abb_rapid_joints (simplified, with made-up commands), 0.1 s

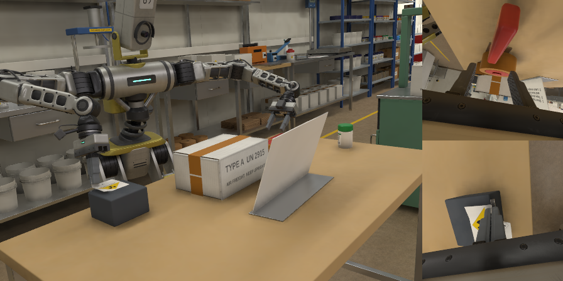R joints 111 66 -122 114 -109 68 -54, 464 -336 98, 35 -15 -93, -91 -29 -29, 0. L joints 102 97 -120 78 -36 80 74, 330 475 84, 22 -73 -64, 96 29 0, 56. Torso joints 350. Base. Camera 1532 -648 455, -81 54 -24, 57 82 -7
T_ROB_R: MoveAbsJ [111.2,66.3,-121.6,113.9,-109.1,68.4,-54.0], v10, fine, tool0;
T_ROB_R: g_MoveTo 0.0;
T_ROB_L: MoveAbsJ [101.7,97.4,-120.3,78.4,-36.5,79.7,74.2], v10, fine, tool0;
T_ROB_L: g_MoveTo 55.9;
Set_torso [349.8];
Set_base [0.0,0.0,0.0];

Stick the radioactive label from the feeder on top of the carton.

T_ROB_R: MoveAbsJ [113.0,65.3,-120.8,115.9,-110.2,72.3,-52.1], v100, fine, tool0;
T_ROB_R: g_MoveTo 0.1;
T_ROB_L: MoveAbsJ [101.7,97.6,-120.3,78.4,-36.5,79.8,74.0], v10, fine, tool0;
Set_base [0.1,0.1,0.0];
